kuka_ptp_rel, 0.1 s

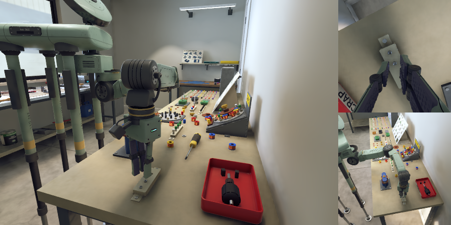R joints 26 103 87 79 78 95 27, 457 -539 57, 0 1 -100, -72 69 0, 20. Torso joints 616. Base. Camera 509 -975 331, 3 96 -26, 100 -3 1

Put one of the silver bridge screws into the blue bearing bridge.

PTP_REL {A1 0.03, A2 -0.05, A3 0.05, A4 -0.04, A5 0.04, A6 -0.05, A7 0.02}
